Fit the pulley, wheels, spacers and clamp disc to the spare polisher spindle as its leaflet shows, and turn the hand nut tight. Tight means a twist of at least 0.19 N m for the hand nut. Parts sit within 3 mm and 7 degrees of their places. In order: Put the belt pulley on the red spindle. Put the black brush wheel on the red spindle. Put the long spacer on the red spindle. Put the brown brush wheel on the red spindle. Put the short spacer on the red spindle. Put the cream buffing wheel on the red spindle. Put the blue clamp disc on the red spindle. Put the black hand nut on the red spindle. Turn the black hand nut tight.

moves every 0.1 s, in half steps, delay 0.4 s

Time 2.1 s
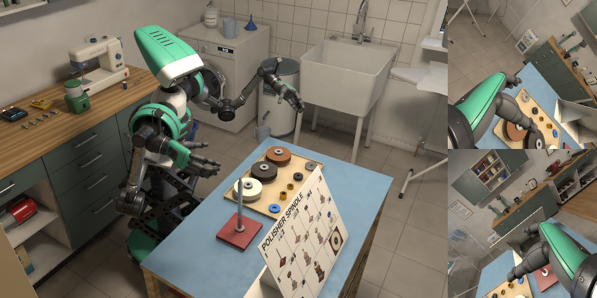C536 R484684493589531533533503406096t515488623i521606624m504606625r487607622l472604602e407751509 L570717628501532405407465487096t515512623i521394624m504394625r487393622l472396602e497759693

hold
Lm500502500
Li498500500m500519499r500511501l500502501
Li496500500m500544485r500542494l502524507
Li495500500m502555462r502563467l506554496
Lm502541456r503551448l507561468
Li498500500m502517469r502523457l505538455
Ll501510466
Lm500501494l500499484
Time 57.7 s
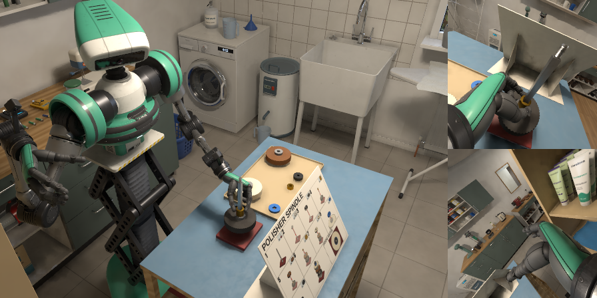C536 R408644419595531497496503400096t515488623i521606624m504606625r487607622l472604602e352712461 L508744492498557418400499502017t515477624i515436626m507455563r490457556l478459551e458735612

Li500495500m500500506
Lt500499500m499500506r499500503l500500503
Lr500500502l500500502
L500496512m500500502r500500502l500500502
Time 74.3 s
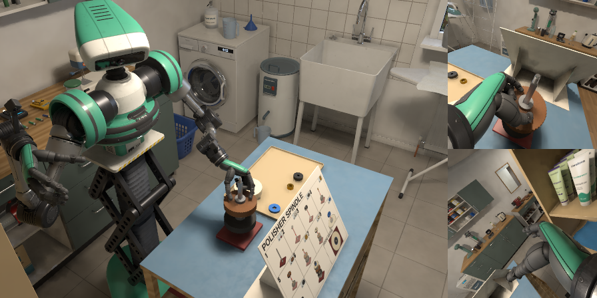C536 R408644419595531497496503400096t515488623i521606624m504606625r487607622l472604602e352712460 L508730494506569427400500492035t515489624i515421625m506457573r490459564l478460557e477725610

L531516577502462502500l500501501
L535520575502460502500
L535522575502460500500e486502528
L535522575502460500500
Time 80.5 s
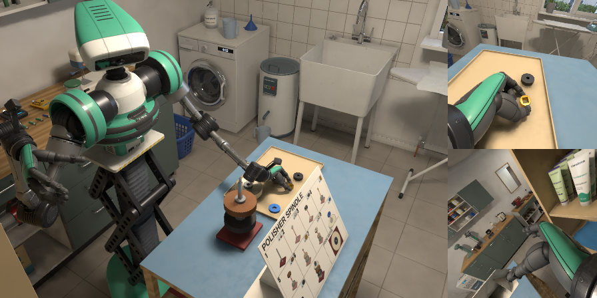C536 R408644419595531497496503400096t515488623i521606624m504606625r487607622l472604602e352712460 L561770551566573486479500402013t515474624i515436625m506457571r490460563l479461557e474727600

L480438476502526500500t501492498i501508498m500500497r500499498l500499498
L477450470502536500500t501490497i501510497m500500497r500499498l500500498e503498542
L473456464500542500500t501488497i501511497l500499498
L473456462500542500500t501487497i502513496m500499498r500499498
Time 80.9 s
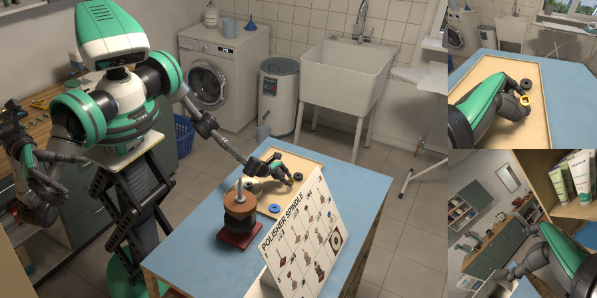C536 R408644419595531497496503400096t515488623i521606624m504606625r487607622l472604602e352712460 L561762550567573485478500402014t515474624i516436625m506456568r490460560l479460554e475726602

L471458461500542500500t501485496i502515495l500499499
L473458462500540500500m500499499r499499499
L473456460500540500500r499499499
L473456460500542500500r499498499e514486528
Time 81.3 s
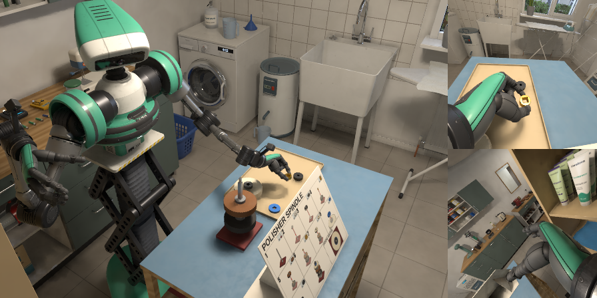C536 R408643419595531497496503400096t515488623i521606624m504606625r487607622l472604602e352712460 L555750543561573469454500411013t515474624i515436625m507456564r490459557l479459552e476726610

L471456459500542500500
L473458462500542500500
L473456462500540500500
L475456460500540500500
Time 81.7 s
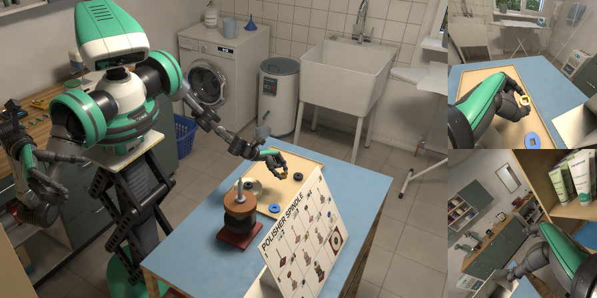C536 R408644419595531497496503400096t515488623i521606624m504606625r487607622l472604602e352712461 L549741535550573454432501427013t515474624i515436625m507455563r490458556l478458551e477725616

L473456460500542500500
L473458460500542500500e520478512
L473456460500542500500e522476510
L475456458500542500500e524476502
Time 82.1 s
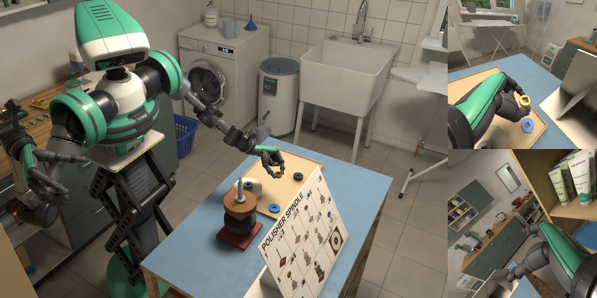C536 R408643419595531497496503400096t515488623i521606624m504606625r487607622l472604602e352712460 L543733526535574442414501449013t515474624i515436625m507455563r490457556l478458551e479722619

L475458460500542500500
L473458460500540500500
L473456458500540502500
L473456458500542502500
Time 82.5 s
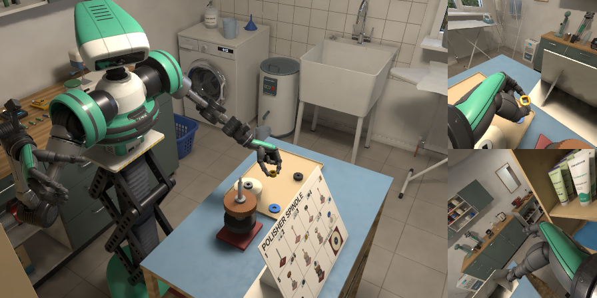C536 R408643419595531497496503400096t515488623i521606624m504606625r487607622l472604602e352712461 L537724518517574435403501476013t515474624i515436625m507455563r490457556l478458551e484718621

L475456458500542500500
L475456458500542500500
L475456456500540500500
L475458460500538502500
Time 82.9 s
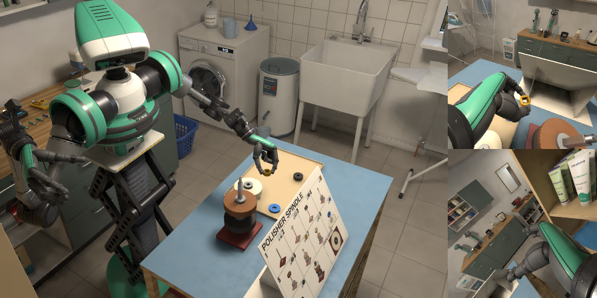C536 R408643419595531497496503400096t515488623i521606624m504606625r487607622l472604602e352712460 L531716509498574433400500503013t515474624i515436625m507455563r490457556l478458551e488714619

L477462464500536502500
L483472472498526500500
L490484486498514500500
Lt501487497i502512497
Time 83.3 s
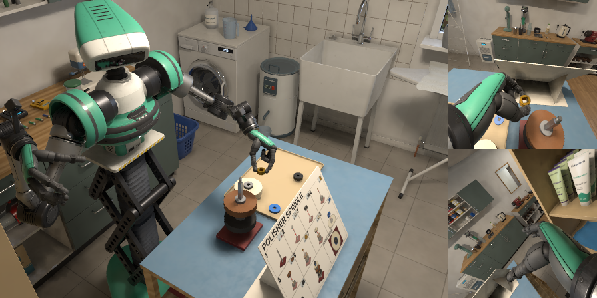C536 R408643419595531497496503400096t515488623i521606624m504606625r487607622l472604602e352712460 L525707500480574436405501531013t515474624i515436625m507455563r490457556l478458551e492709613

Lt501492498i501507498
Lt501494499i501505499
L498500500i501506499
L478502492500502500500r500500501e500500500
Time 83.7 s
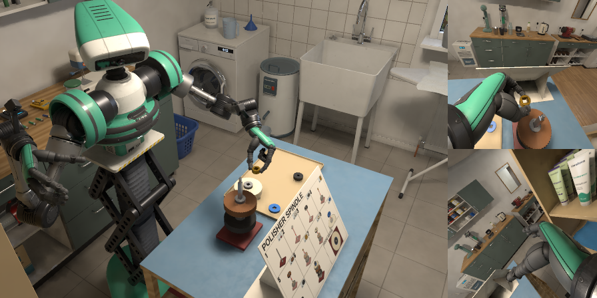C536 R408644419595531497496503400096t515488623i521606624m504606625r487607622l472604602e352712460 L521703496470574440411501545013t515474624i515436625m507455563r490457556l478458551e494707610

L456502483498504500500e498504498
L448500481496506498500
L454500485
L466502487498504500500
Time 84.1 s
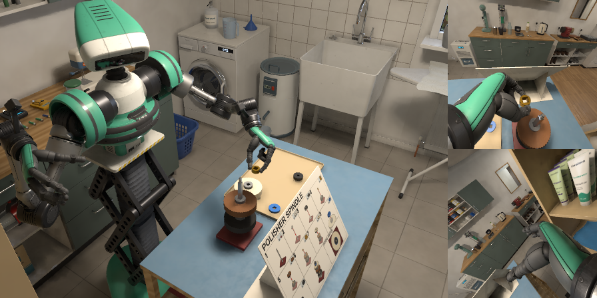C536 R408644419595531497496503400096t515488623i521606624m504606625r487607622l472604602e352712461 L520703496469574440411500546014t515474624i515435626m507455563r490457556l478458551e494707610

L474504490
L486508494498502500500
L494510498
L498510500
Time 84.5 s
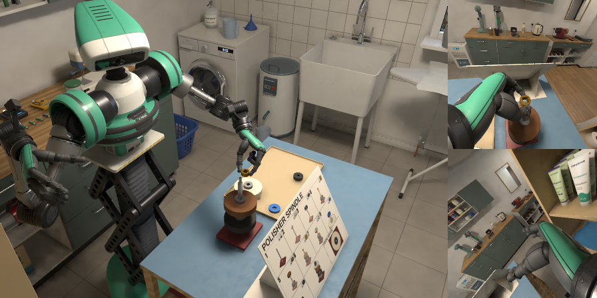C536 R408644419595531497496503400096t515488623i521606624m504606625r487607622l472604602e352712460 L511703492468573439413502548014t515474624i515435626m507455563r490457557l478458551e493709609

hold
hold
L500498502
hold
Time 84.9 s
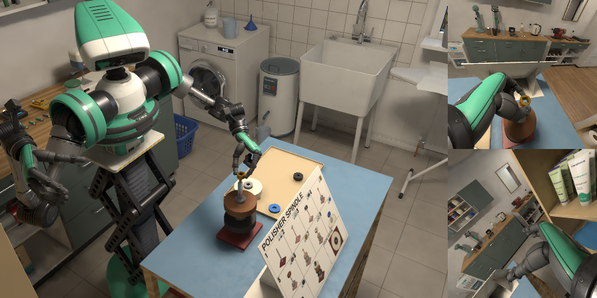C536 R408644419595531497496503400096t515488623i521606624m504606625r487607622l472604602e352712460 L509705491468572439413503549014t515474624i515435626m507455563r490457557l478458551e492710609

L500502502
L500506502
L500510502500502502500
L500510502
L500512500
L500512500
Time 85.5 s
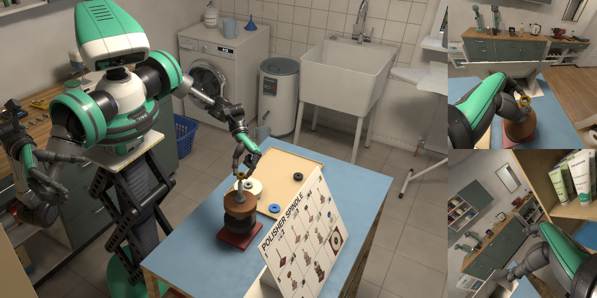C536 R408644419595531497496503400096t515488623i521606624m504606625r487607622l472604602e352712460 L509705492467572439413502549014t515474624i515435626m507455563r490457557l478458551e492710609

L500512500
L500510500
L500512500
L500512500
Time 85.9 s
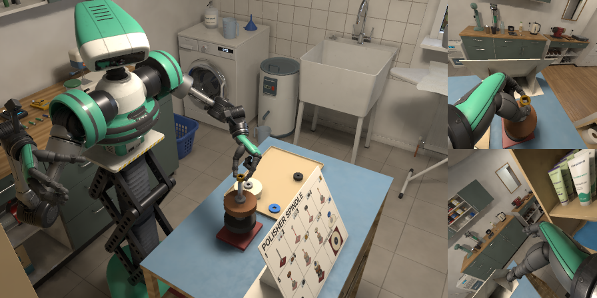C536 R408644419595531497496503400096t515488623i521606624m504606625r487607622l472604602e352712460 L509708492466572439413502550014t515474624i515435626m507455563r490457557l478458551e491711610

L500512500
L502512500
L502510500t499493498i501507498
Li501506498m500500501
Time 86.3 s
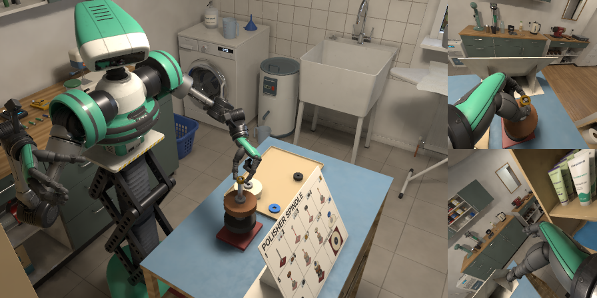C536 R408644419595531497496503400096t515488623i521606624m504606625r487607622l472604602e352712460 L509710492466572439413502550014t516474624i515435626m507455563r490457557l478458551e490712610

hold
hold
hold
L500522500
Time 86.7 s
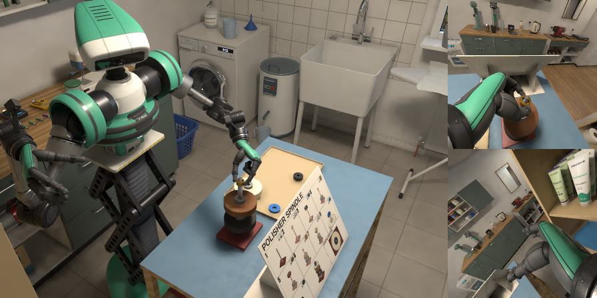C536 R408643419595531497496503400096t515488623i521606624m504606625r487607622l472604602e352712460 L509712492466572439413502550014t516475624i515436625m507455563r490457557l478458551e490713611

L500546500
L502560502t499492498
L502554502t499493499
L502546500
L502536500t499491498i501507498
